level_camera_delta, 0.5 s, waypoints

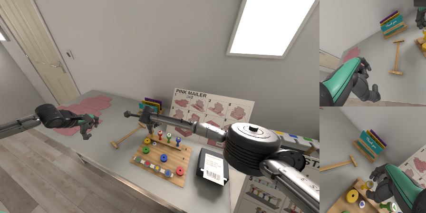R -50 484 449, -1 100 0, 21 0 98, 34, tips 15 22 124, 24 71 126, 6 71 126, -10 40 66, -22 39 60. L -336 418 370, 0 100 0, -3 0 -100, 28, tips 16 -17 107, 16 -77 108, 7 -44 75, -10 -41 66, -21 -39 59. Base. Head 9 31. Camera 571, -1 58 81, 100 1 0

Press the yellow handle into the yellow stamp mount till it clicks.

R499500500500500500486t500507500i500491500m500492500r500500500l501500500 L500500500500500500499t500500500i500500500m500500500r500500499l501500500 B500500500 E500500
